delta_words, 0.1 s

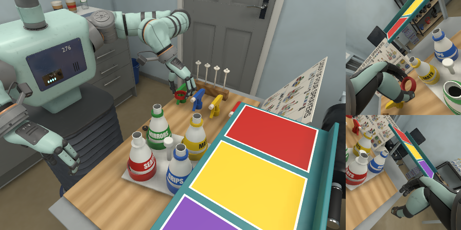R -234 354 255, 0 100 -1, 94 0 -34, 38, tips 13 14 105, 20 64 105, 5 65 106. L 20 390 559, 0 100 0, -89 0 46, 33, tips 13 -16 104, 20 -61 105, 5 -62 105. Base. Camera 607, -1 66 76, 100 2 0

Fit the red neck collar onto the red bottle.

R right 0 tipaway 0 open 1t500500500i500500500m500500500 L left 32 up 6 near 39 cw 2 close 15t501490498i499505499m500505499 B500500500
